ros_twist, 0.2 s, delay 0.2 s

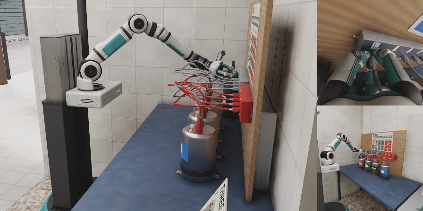R 827 207 293, 91 -31 -25, -40 -76 -51, 17, tips 0 -9 146, 13 -3 147, 16 12 146, -13 15 146, -13 -2 147. Base. Camera 792 -1509 635, -22 93 -29, 97 23 0

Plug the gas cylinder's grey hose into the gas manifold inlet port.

twist: {linear: {x: 0.000, y: 0.000, z: 0.000}, angular: {x: 0.00, y: 0.00, z: 0.00}}
gripper: {position: 0.032}
thumb: {thumb_x: 0.000, thumb_y: -0.021, thumb_z: 0.002}
index: {index_x: 0.007, index_y: -0.001, index_z: -0.002}
middle: {middle_x: -0.006, middle_y: -0.005, middle_z: 0.002}
ring: {ring_x: 0.005, ring_y: -0.007, ring_z: -0.001}
little: {little_x: 0.005, little_y: -0.002, little_z: 0.001}
cmd_vel: {linear: {x: 0.000, y: 0.000}, angular: {z: 0.00}}
